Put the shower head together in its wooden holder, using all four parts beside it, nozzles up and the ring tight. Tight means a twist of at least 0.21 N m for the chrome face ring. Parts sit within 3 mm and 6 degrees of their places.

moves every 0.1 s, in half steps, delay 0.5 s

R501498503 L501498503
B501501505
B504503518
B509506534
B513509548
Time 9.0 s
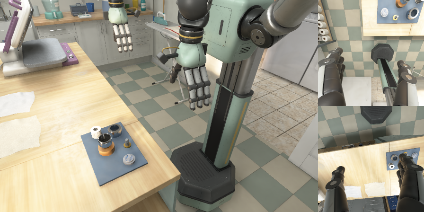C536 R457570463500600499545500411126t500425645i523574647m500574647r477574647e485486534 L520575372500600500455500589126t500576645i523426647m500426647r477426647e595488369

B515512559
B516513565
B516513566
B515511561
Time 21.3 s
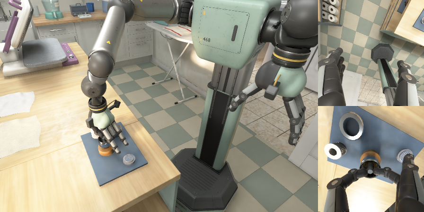C536 R449636382500600500587500450011t500483629i523585643m500512630r477585643e465534449 L564575339500600500426500567126t500576645i523426647m500426647r477426647e635488363

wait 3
Rt500502499i500502499m500497499r500502499
R500496504t500499500i500501500m500499500r500501500
Rm500501500
hold
Rt500498500m500502500
Rt500495500i500509494m500506500r500509494
Rt500492500i500513491m500509500r500513491
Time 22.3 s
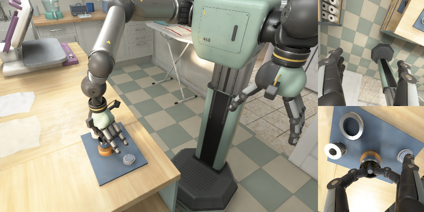C536 R449636382500600500587500450011t500483629i523585643m500512630r477585643e465534449 L564575339500600500426500567126t500576645i523426647m500426647r477426647e635488363

Rt500494500i500512491m500508500r500512491
Ri500509493r500509493
R501498503498498499500t500501500i500504497m500501500r500504497
R500494504498490499500t500498501i500504497m500504501r500504497
R499488506500480500500t500494501i500504496m500507501r500504496e501502498
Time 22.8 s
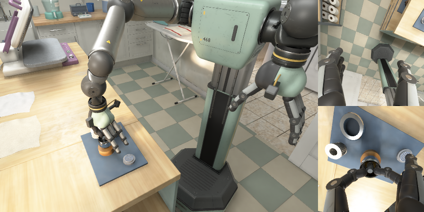C536 R449636382500600500587500450016t500481629i523587641m500515630r477587641e464533449 L564575339500600500426500567126t500576645i523426647m500426647r477426647e635488363

R494478513500466500500t500491500m500510500e499494502
R486474520500452500500t500490502i500504497m500510502r500504497e492488512
R477476531500440500500i500503498r500503498e486488520
R469482543501430498500i500503497r500503497e479490532
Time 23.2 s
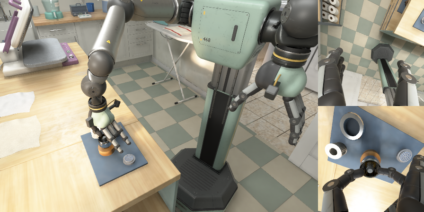C536 R449636382500600500587500451027t500476629i523599633m500521630r477599633e464533450 L564575339500600500426500567126t500576645i523426647m500426647r477426647e635488363

R463490552501424498500m500501501e477492536
R460496554500418500500i500502498r500502498e476496539
R463504553500416500500e476506539
R467512549501418498500e479514532
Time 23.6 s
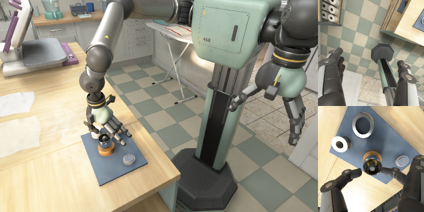C536 R447632384500600500597500474043t500469629i523600632m500530631r477600632e463531452 L564575339500600500426500567126t500576645i523426647m500426647r477426647e635488363

R474520539500422500500e484520521
R480524528500426500500e490518513
R490524517500436500500e496516505
R496522509500448500500e499520497
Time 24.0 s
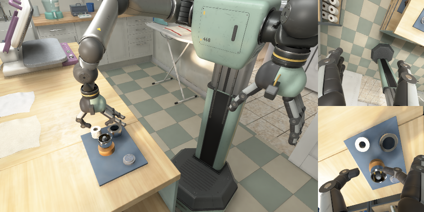C536 R440630394500600500595500531051t500465631i523600631m500534633r477600631e457528461 L564575339500600500426500567126t500576645i523426647m500426647r477426647e635488363

R499516506500464500500e501516494
R500510504500478500500e501512492
R501504503500490500500
hold
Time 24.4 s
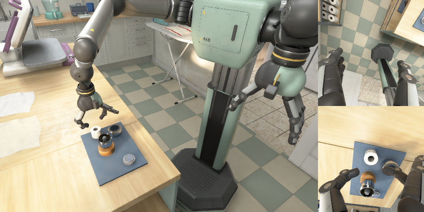C536 R433634402500600500561500579051t500465631i523601631m500534633r477601631e453531468 L564575339500600500426500567126t500576645i523426647m500426647r477426647e635488363

hold
Ri500501499r500501499
R501506503t500501499m500498499
R502516505t500504499i500499500m500494499r500499500
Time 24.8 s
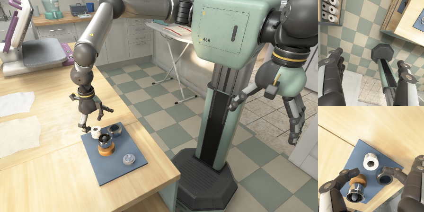C536 R432638403500600500535500594051t500465631i523601630m500534633r477601631e452534468 L564575339500600500426500567126t500576645i523426647m500426647r477426647e635488363

R502526505t500501499i500502498m500499500r500502498
R501528503t500502499i500502498m500497499r500502498
R501522503t500499499i500504496m500502498r500504496
R503512503t500503499m500498498
R501504503m500497499
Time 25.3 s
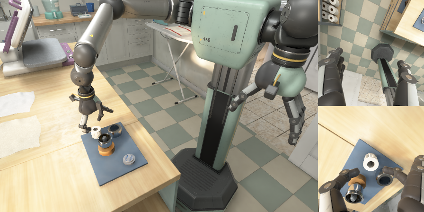C536 R432639403500600500534500594051t500465631i523601631m500534633r477601631e452534468 L564575339500600500426500567126t500576645i523426647m500426647r477426647e635488363

Rm500495500
Rt500504500m500495500
Rt500506500m500495500
Rm500495500
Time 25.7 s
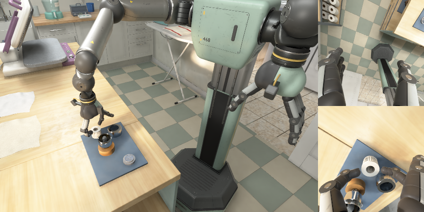C536 R433645403500600500534499594045t500467630i523599633m500530632r477599633e452538467 L564575339500600500426500567126t500576645i523426647m500426647r477426647e635488363

Rt500501499m500497499
Rt500502498i500503498m500494497r500503498
Ri500501500r500501500
Rt500503499i500499501m500494498r500499501
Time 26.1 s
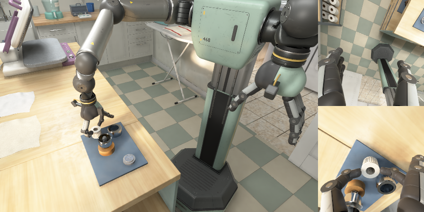C536 R433645403500600500534500594038t500471629i523598633m500526631r477598633e452538467 L564575339500600500426500567126t500576645i523426647m500426647r477426647e635488363

Ri500497503r500497503
hold
Ri500498502r500498502
hold
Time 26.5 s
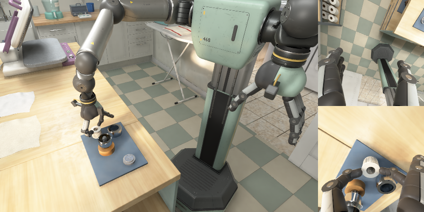C536 R433645403500600500534500594036t500472629i523599633m500525630r477599633e452538467 L564575339500600500426500567126t500576645i523426647m500426647r477426647e635488363

R501492503
R501482503
R502466501t500505498m500494498
R504452500i500499500m500493497r500499500
R509436495t500506498i500498501m500492497r500498501
R513426486i500498501m500491497r500498501
R527430470i500499500r500499500
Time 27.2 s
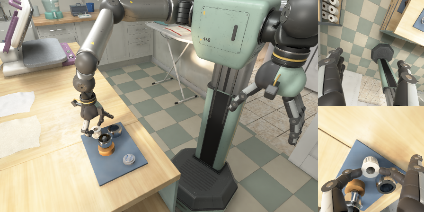C536 R433645403500600500534500594035t500471629i523594636m500525630r477594636e452538467 L564575339500600500426500567126t500576645i523426647m500426647r477426647e635488363

R540442455
R548464443
R549486441
R543500449
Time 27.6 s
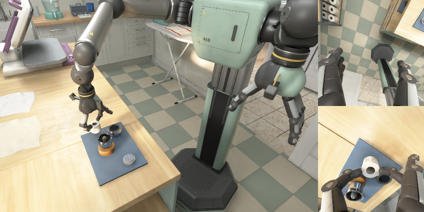C536 R433635402500600500534500594035t500472629i523590639m500525630r477590639e452532468 L564575339500600500426500567126t500576645i523426647m500426647r477426647e635488363

R535502461
R523504478
R514506489
hold
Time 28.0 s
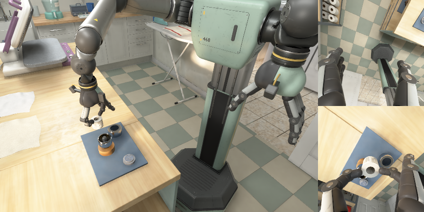C536 R441623393500600500534500594035t500472629i523585643m500525631r477585643e457527462 L564575339500600500426500567126t500576645i523426647m500426647r477426647e635488363

hold
hold
hold
R499500502
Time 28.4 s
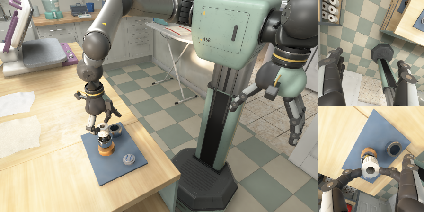C536 R449623383500600501534499594035t500472629i523585643m500525631r477585643e462528453 L564575339500600500426500567126t500576645i523426647m500426647r477426647e635488363

R499502502
R497506501
R497508501
R499510502
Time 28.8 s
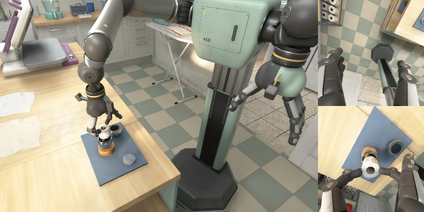C536 R449624383500600500534499594035t500472629i523585643m500525631r477585643e463529452 L564575339500600500426500567126t500576645i523426647m500426647r477426647e635488363

R501510503
R500510504
R500508504
R500508504
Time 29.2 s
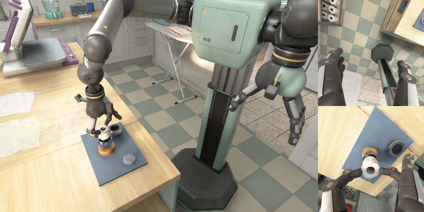C536 R449625382500600500534499594035t500472629i523585643m500525631r477585643e463529452 L564575339500600500426500567126t500576645i523426647m500426647r477426647e635488363

R501508503
R501508503
R503508503
R503510503
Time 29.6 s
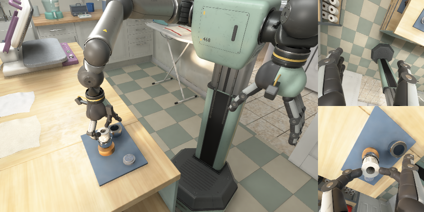C536 R448628382500600500534499594035t500472629i523585643m500525631r477585643e463531451 L564575339500600500426500567126t500576645i523426647m500426647r477426647e635488363

R500510504
R500510504
R501508503
R501508503
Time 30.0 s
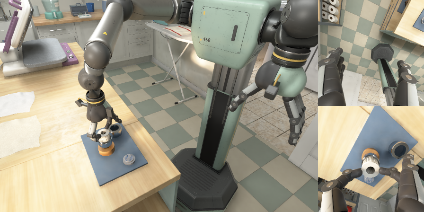C536 R448630382500600500534499594035t500472629i523585643m500525631r477585643e463532451 L564575339500600500426500567126t500576645i523426647m500426647r477426647e635488363

R501508503
R501508503
R500506504
R500498504
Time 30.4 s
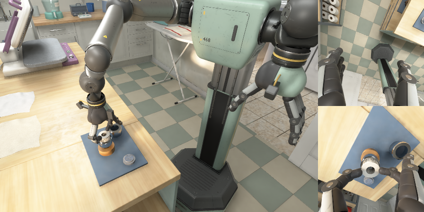C536 R449632382500600501534499594035t500472629i523585643m500525631r477585643e463534451 L564575339500600500426500567126t500576645i523426647m500426647r477426647e635488363

hold
hold
hold
hold
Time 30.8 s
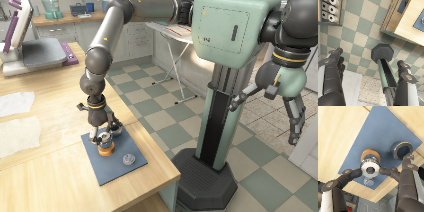C536 R449634382500600500534500594035t500472629i523585643m500525631r477585643e463535450 L564575339500600500426500567126t500576645i523426647m500426647r477426647e635488363

hold
Ri500504497m500493497r500504497
Rt500500506m500496502
Rt500484515i500499500m500517515r500499500
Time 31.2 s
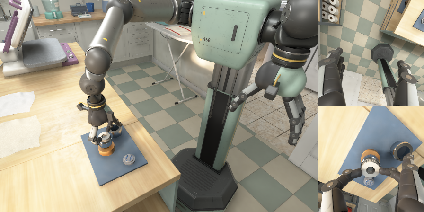C536 R448634382500600500534500594035t500472629i523585643m500525631r477585643e463535450 L564575339500600500426500567126t500576645i523426647m500426647r477426647e635488363

Rt500463517i500494502m500539517r500494502
Rt500457510i500491503m500542512r500491503
Rm500532501
Rm500516498
Rt500493498
hold
R501496503t500501499i500499499m500497500r500499499
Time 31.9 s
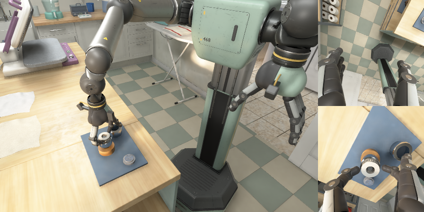C536 R449634382500600500534500594066t500458643i523579646m500541645r477579646e463535450 L564575339500600500426500567126t500576645i523426647m500426647r477426647e635488363

R501492503t500505500i500495500m500493500r500495500
R504484502t500508500i500492500m500491500r500492500
R512474499t500510500i500490500m500490500r500490500
R521466492t500510500i500490500m500490500r500490500
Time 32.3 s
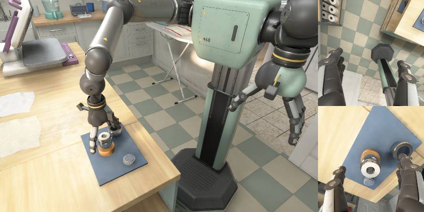C536 R448634382500600500534500594126t500427646i523573647m500573647r477573647e463535450 L564575339500600500426500567126t500576645i523426647m500426647r477426647e635488363

R539468482t500508500i500490500m500490500r500490500
R553478476t500506500i500489500m500489500r500489500
R562488469t500505500i500489500m500489500r500489500
R565500468t500506500i500489500m500489500r500489500
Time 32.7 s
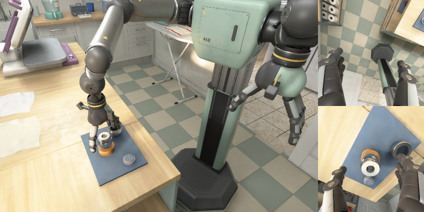C536 R449632382500600500534499594118t500431645i523568647m500567647r477568647e463534451 L564575339500600500426500567126t500576645i523426647m500426647r477426647e635488363

R562514471t500507500i500490500m500489500r500490500
R553528476t500508500i500490500m500495500r500490500
R538538484t500509500i500496500m500495500r500496500
R524542491t500510500i500495500m500496500r500496500
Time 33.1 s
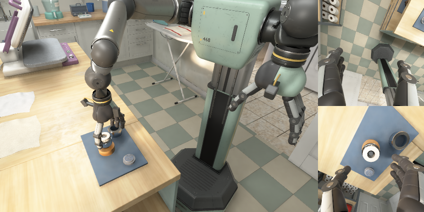C536 R457626378500600500534500594096t500441646i523555647m500554647r477555647e466531448 L564575339500600500426500567126t500576645i523426647m500426647r477426647e635488363

R512538497t500510499
R506530501t500500499i500498500m500499500
R503522503t500503499i500496499m500496499r500495499
R503512503t500501500i500500499m500499500r500499500
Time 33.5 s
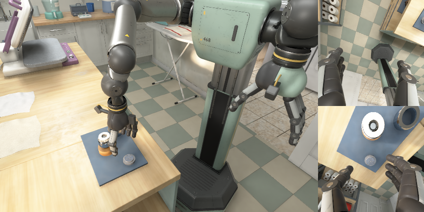C536 R470629371500600501534499594077t500447646i523543647m500542647r477543647e473534441 L564575339500600500426500567126t500576645i523426647m500426647r477426647e635488363

R501504503t500501500
R500500504t500504500i500499500m500499500r500499500
Rt500502500i500501500m500501500r500501500
Ri500500501m500499500r500500499
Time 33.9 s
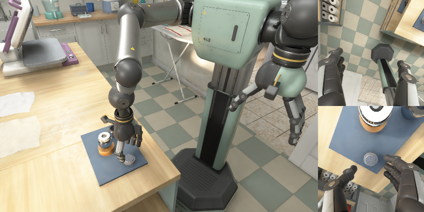C536 R473638369500600501534499594065t500456645i523539647m500539647r477539647e475539438 L564575339500600500426500567126t500576645i523426647m500426647r477426647e635488363

R501500503t500502500i500499500r500499500
R498510504i500499500r500499500
R498524504t500505500i500497500m500498500r500497500
R498532504t500502500i500499500m500499500r500499500
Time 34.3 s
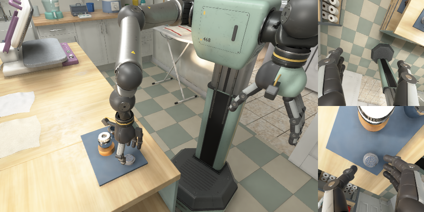C536 R474640369500600501534499594063t500457645i523538646m500538647r477538647e475540438 L564575339500600500426500567126t500576645i523426647m500426647r477426647e635488363

R498534504t500502500i500499500m500499500r500499500
R500526504t500506500i500497500m500496500r500497500
R500514504t500504500
R500506504t500505500i500495500m500495500r500495500
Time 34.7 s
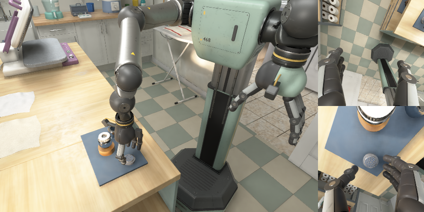C536 R473642369500600501534499594060t500459645i523537646m500537647r477537647e475541438 L564575339500600500426500567126t500576645i523426647m500426647r477426647e635488363

Rt500505500i500495500m500495500r500495500
Rt500505500i500495500m500495500r500495500
Rt500505500i500495500m500495500r500495500
Rt500501500i500495500m500499500r500495500
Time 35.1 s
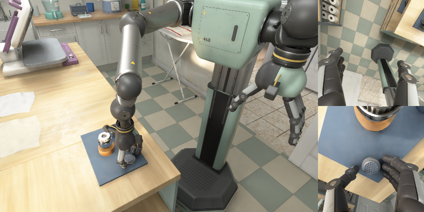C536 R473648369500600501534499594053t500463645i523535647m500535647r477535647e476546437 L564575339500600500426500567126t500576645i523426647m500426647r477426647e635488363

Ri500495500r500495500
Ri500495500r500495500
Ri500495500r500495500
Ri500495500r500495500
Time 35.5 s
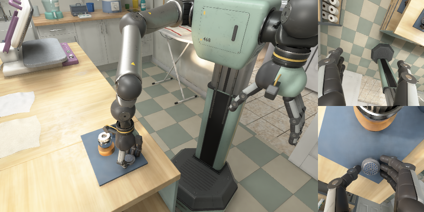C536 R473649369500600500534500594045t500467645i523530647m500530647r477529647e476546437 L564575339500600500426500567126t500576645i523426647m500426647r477426647e635488363

Ri500495500r500495500
Ri500495500r500495500
Ri500495500r500495500
Ri500499500r500499500
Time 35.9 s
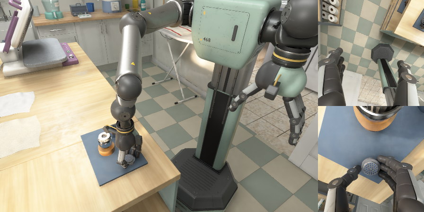C536 R473649369500600500534500594045t500467645i523524647m500530647r477524647e476546437 L564575339500600500426500567126t500576645i523426647m500426647r477426647e635488363

Rt500506499i500498499m500497499r500499499
Rt500511498i500497499m500495499r500497499
Rt500513497i500495498m500494499r500495498
R500498504
R500490504i500494498m500493499r500494498
R500478504
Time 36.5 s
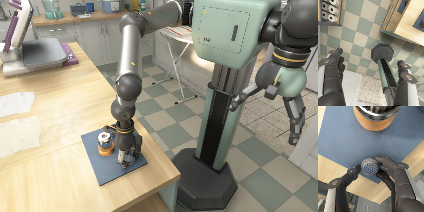C536 R473649369500600500534500594045t500467645i523519647m500529647r477518647e476546437 L564575339500600500426500567126t500576645i523426647m500426647r477426647e635488363

R500462504
R498448505
R490430508
R478422514
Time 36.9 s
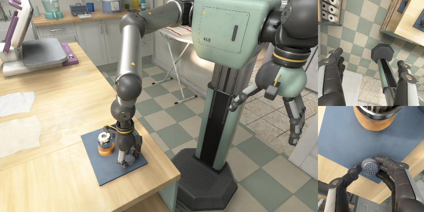C536 R473649369500600500534499594042t500469645i523518647m500529647r477518646e476546437 L564575339500600500426500567126t500576645i523426647m500426647r477426647e635488363

R460428526
R441442537
R430468543
R428488542
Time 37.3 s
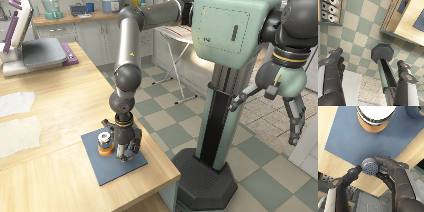C536 R473640369500600500534500594042t500469645i523518647m500529647r477518646e475542438 L564575339500600500426500567126t500576645i523426647m500426647r477426647e635488363

R440500536
R452502529
R469504519
R483506512
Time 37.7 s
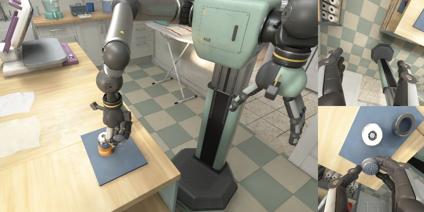C536 R462626374500600500534500594042t500469645i523518647m500529647r477518646e469532444 L564575339500600500426500567126t500576645i523426647m500426647r477426647e635488363

hold
hold
hold
R500502504
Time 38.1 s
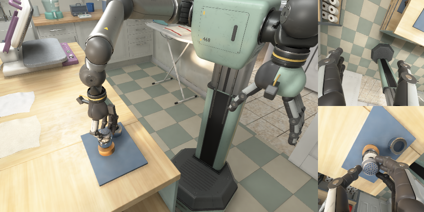C536 R450626381500600500534500594042t500469645i523518647m500529647r477518646e464531451 L564575339500600500426500567126t500576645i523426647m500426647r477426647e635488363

R501506503
R501508503
R501510503
R500510504
R502510505
